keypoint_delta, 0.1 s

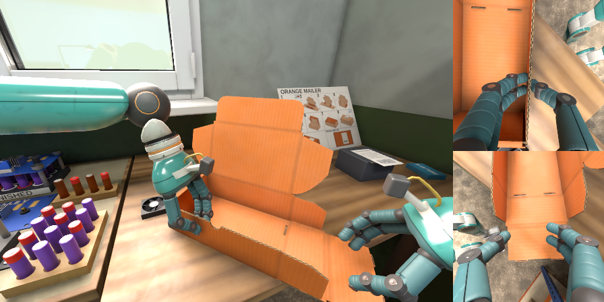R 203 262 182, -50 82 26, 46 0 89, 58, tips 0 -38 145, 12 37 147, -12 37 147. L -55 266 252, 31 94 -16, -45 0 -89, 0, tips 0 7 145, 12 -7 146, -12 -7 146. Base. Head 9 24. Camera 318, 0 40 92, 100 0 0

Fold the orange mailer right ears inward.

R513505529498500496502500504t500500500i500500500m500500500 L500500500t500478487i500518491m500517492 B500500500
